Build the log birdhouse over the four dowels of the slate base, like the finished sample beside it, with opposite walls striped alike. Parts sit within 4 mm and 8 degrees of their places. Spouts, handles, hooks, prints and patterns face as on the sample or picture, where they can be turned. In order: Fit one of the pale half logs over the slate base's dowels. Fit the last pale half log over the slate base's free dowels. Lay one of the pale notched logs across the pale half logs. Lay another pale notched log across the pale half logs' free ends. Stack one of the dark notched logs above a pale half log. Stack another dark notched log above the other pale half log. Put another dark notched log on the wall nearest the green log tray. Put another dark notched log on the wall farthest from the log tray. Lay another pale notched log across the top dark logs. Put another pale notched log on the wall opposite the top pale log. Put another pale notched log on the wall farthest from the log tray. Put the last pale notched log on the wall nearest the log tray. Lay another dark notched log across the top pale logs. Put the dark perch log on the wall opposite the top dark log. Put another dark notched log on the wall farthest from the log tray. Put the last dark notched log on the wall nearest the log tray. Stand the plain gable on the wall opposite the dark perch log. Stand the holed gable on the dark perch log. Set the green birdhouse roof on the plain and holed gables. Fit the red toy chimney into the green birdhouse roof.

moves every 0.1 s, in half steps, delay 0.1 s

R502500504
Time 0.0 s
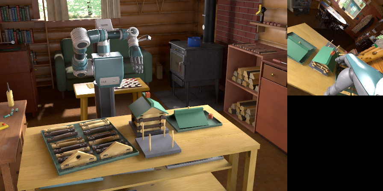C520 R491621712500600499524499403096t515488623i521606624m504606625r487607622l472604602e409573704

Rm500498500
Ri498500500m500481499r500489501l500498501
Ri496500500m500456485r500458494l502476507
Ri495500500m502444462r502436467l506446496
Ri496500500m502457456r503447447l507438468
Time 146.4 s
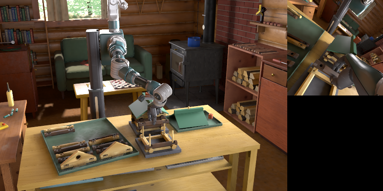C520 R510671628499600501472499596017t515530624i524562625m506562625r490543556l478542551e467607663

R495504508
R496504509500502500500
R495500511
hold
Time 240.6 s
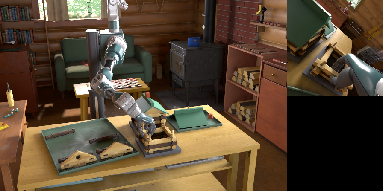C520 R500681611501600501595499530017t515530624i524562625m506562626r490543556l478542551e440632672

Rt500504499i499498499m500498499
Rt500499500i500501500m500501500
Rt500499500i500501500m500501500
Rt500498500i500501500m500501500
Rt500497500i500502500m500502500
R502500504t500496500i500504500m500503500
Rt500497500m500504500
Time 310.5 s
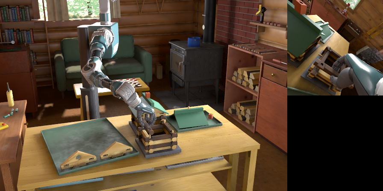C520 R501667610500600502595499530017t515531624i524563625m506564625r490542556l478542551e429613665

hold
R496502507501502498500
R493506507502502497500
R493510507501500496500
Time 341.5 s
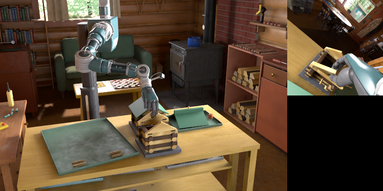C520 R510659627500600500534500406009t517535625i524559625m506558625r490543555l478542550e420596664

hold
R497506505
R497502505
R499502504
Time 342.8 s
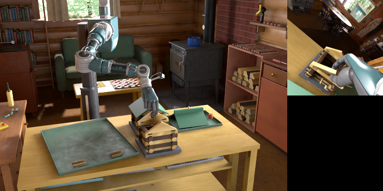C520 R510659627500600500534500406009t516534625i524558625m506558625r490543555l478542550e420596664

hold
R502498504
R502498504
R502502504t502507498
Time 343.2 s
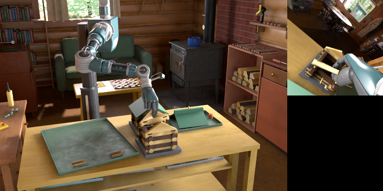C520 R510659627500600500534500406000t514543622i522554624m507553624r490543555l478542550e420596664

R501506503
R499506502i500495498
R496504502
R498502503
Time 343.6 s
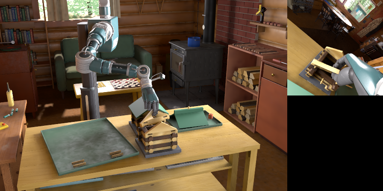C520 R511660627500600500534500406000t514543622i522554624m507553624r490543555l478542550e420597664

hold
hold
R499494504507504504500
R499488504512510510500
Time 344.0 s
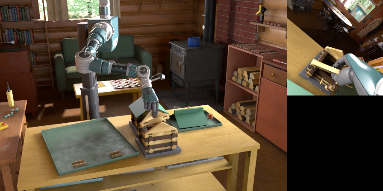C520 R510660627500600500534500406000t514543622i523553623m507553624r490543555l478542550e420597664

R502486504517516514500
R504492505519516515500
R504502505521516516500
R502508504520516518500
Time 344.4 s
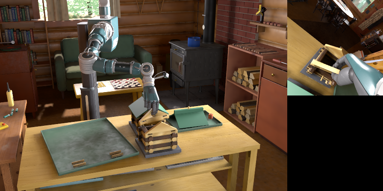C520 R510658628492599512525514404000t514543622i523553623m507553623r490543555l478542550e426598664

R502512504519516515500
R501514506516512513500
R499512504509508508500
Rt503508497i499495498
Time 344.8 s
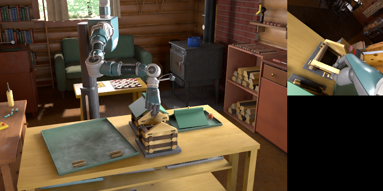C520 R511660629483595527512529405000t514543622i523553623m507553623r490543555l478542550e435604666

R498500503
hold
hold
hold
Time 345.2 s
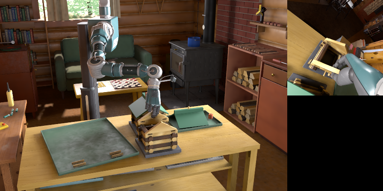C520 R511661629482594528510531405000t515543622i522554623m507553623r490543555l478542550e436605666

R498502503501500496500
R498504503502500494500
R495506504
R495506504501502496500
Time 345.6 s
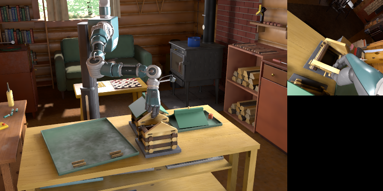C520 R511662629485594529511531406000t515543622i522553623m507553623r490543555l478542550e435604666

R498508503
R498510503500500500500t502503499i500497499m499500501
Rt502504499
Rt502505498i500497499m499499500
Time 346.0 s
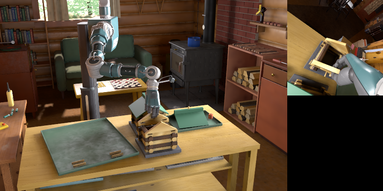C520 R511663629486595529511531405000t515543622i522553623m506552624r490543555l478542550e434605666

Rt502508498i500496499
Rt502509497m500498500
hold
R497508505i499495499
R497510505t501509496i499495498m499497499
R497510505
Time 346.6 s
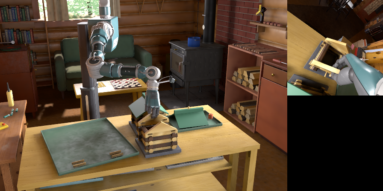C520 R511664629486595529511531405000t515543623i523553624m507552624r490543555l478542550e434605666

Rt502510497i499494498
hold
hold
R496502502
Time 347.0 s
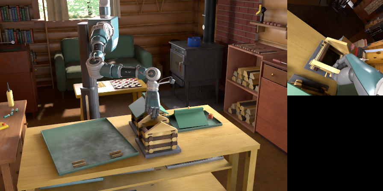C520 R511664629486595529511531405000t515543623i523552624m506552624r490543555l478542550e434605667

R495504504
R495508504
R495508504
R495508504
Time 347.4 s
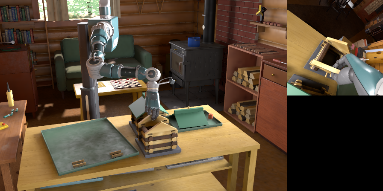C520 R511665629486595529511531405000t515543623i523552624m506552624r490543555l478542550e434606667

R495506504
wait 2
Rt501506498i500497499m500499500
Rt500501500i500500501m500501500
Rt500499500i500501500
Rt500498500i500502500m500502500
Rt500498499i500502499m500503500
Rt500497500i500504500m500504501
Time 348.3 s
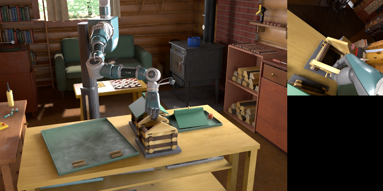C520 R511665630486595529511531405000t515541624i522553624m506552624r490543555l478542550e435606667

Rt500491501i501512501m500514502r500499504l500498503
Rt500485501i501521501m500522502l500499503
Rt500485501i501523501m500526502r500498507l501498506
Ri501520500m499522501r500499504l501499503
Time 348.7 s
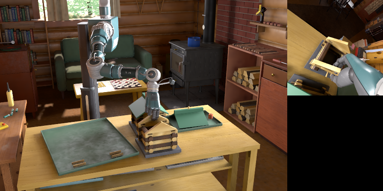C520 R511665630486595529511531406013t515533624i523562624m507560624r490542558l478541553e435606667

Rt500495500i501518501m498516500
Rr500500502l501499503
Ri501499501m497508501r500500502
Rt500499500i500490501m498507503r500500502
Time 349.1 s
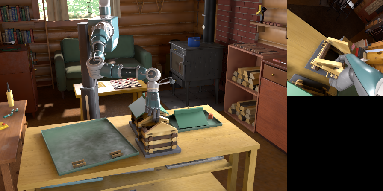C520 R512665630486595529512531406041t515523624i524584625m507576623r490541563l479539557e435606667

R492502497i500489500m498506503r500500502l500500502
R493502496i500492500m498505504r500500502
R493502496i500494500m498505503
R493500496i500495500m498506503
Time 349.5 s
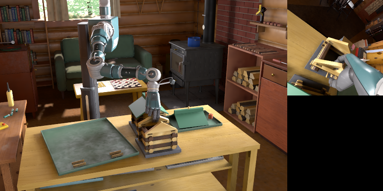C520 R512665630486595529512531406037t515522624i524575625m506574624r490541565l479539559e435606667

R496500495i500495500m498506503
R496498495
R496498495
R496498495
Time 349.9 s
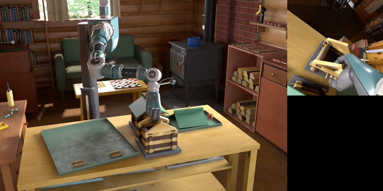C520 R512665629486595529512531406034t515522624i524571626m506571625r490541566l479539560e436606667

R496498495i500498499
hold
hold
hold
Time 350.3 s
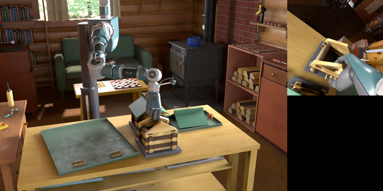C520 R512665628486594530511531406034t515522624i523570625m506572626r490541566l479539560e436606667

R494496501m499506501
R492494505
R494492506i501499500
R493494507m499505501
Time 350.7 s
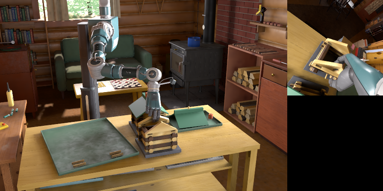C520 R512664628486595529511531406035t515522624i523571625m506573626r490541566l479539560e436606667

R496494507m499504501
R497494505m499503500
R497494505m499502500
R497494505m499501500
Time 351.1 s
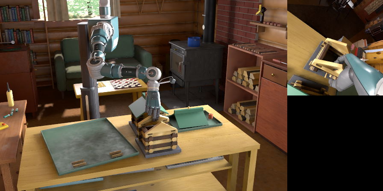C520 R512663629486595529511531406036t515522624i524572625m507574626r490541566l479539560e435606667

Rm499500500
hold
Rm499500499
Rm499499499
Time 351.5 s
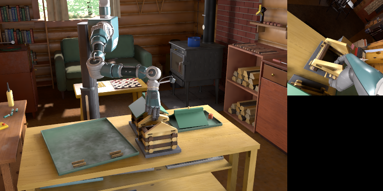C520 R511663629486595529511531406035t515522624i524571625m507574626r490541566l479539560e435605666

hold
hold
Rm499499500
hold
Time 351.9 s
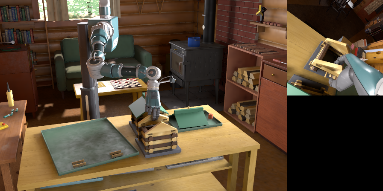C520 R512663629486595529511531406034t515522624i524570625m506572625r490541566l479539560e435605666

hold
R499500504
R501502506499498502500i501500499
R501502506498498503500
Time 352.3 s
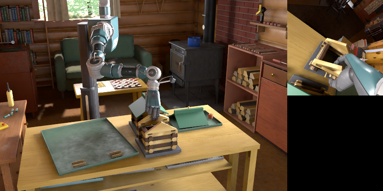C520 R512663629486595529511531406034t515522624i524570625m506572625r490541566l479539560e435605667

R501504506497500505500m499500500
R501504506
R501504506499500504500i499501501
R501502503498500506500m501500500
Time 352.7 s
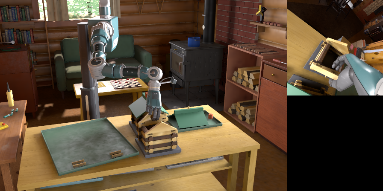C520 R512664630483595528511530405034t515522624i525570624m505571625r490541566l479539560e437606667

R501504503
R501502503499500502500
R499502504
hold
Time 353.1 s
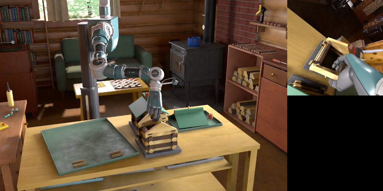C520 R513664629480594527510529405034t515522624i523571625m506571625r490541566l479539560e439607668

hold
R496498502497498498500
R496496502496494495500
R494492501494492491500
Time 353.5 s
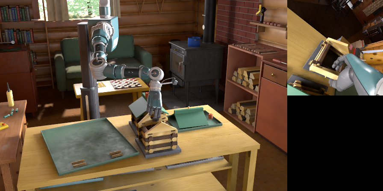C520 R512664629481595526511528405034t515522624i523571625m506571625r490541566l479539560e439607667

R494490501492492487500
R492490502491490485500
R492490502489488483500e457470489
R493488500488488482500
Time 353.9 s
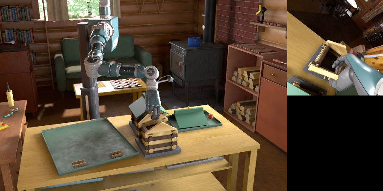C520 R512663629488597519520521404034t515522624i523571625m506571625r490541566l479539560e432604666

R493488500488486482500
R492490502490486482500
R493490503489488483500
R495492504491490485500
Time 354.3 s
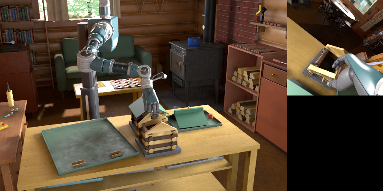C520 R510660628500600510531510405034t515522624i523571625m506571625r490541566l479539560e422595663

R495494504492490487500
R495494504493492488500e473500504
R495496504494494491500
hold
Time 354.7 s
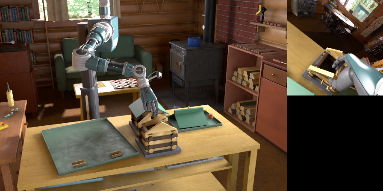C520 R510659627508600504537501407034t515522624i523571625m506571625r490541566l479539560e416593664

hold
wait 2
R498500506t500503500i500497500m500497500
R500502507497498501500t500505500i500495500m500495500
R499502509i500495500
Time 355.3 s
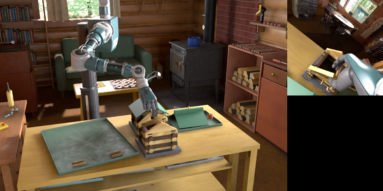C520 R510658627509600503538499407033t515523624i523571625m506571625r490541566l479539560e414594664

R499502509496498502500t500504500i500495500m500495500
R498504511496498502500t500504500i500495500m500495500
R499504509t500504500i500495500m500495500
R499504509497498501500t500504500i500495500m500495500
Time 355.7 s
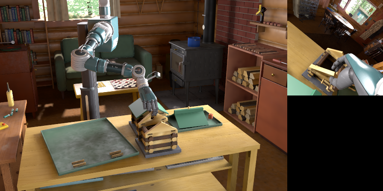C520 R510659629508600500539497408020t515529624i523564625m506564625r490541566l479539560e414594664

R500502507497498501500t500504500i500495500m500495500
R498502506t500504500i500495500m500495500
Rt500504500i500494500m500495500
Rt500503499i500498499m500499499
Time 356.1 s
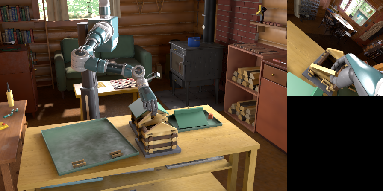C520 R509659629508600499540496409012t515532625i524559626m506559626r490541566l479539560e414594665

Rt501509497i499496498m500497498r500500498l500500498
Rt501515495i499495497m499495497r500500497l501500497
Rt501516495i498493497m499493497
Ri499492497r500500497l501501497
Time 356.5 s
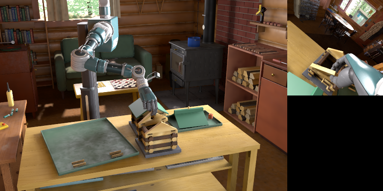C520 R509659629508600499540496409010t515533624i524558625m506558625r490541564l479539558e414594665

Rr500500497
Rl500500498
Rm500493497r500500497l500500498
hold
R499498502503500499500r500501497l500501498
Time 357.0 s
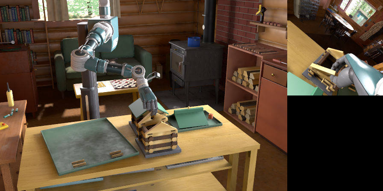C520 R509659629508600499540496409009t515534624i524558625m506558625r490541560l479540554e414594665

R498494499506500499500
R498492499507500497500
R498492499507502497500r500501498l500501498
R499496497506506499500
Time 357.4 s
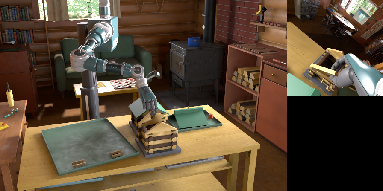C520 R509658629509600503540499408009t515534624i524558625m506558625r490541558l479540553e413594665

R502500494504510501500
R503500495504514501500
R502500497502514501500
R501500498501510503500
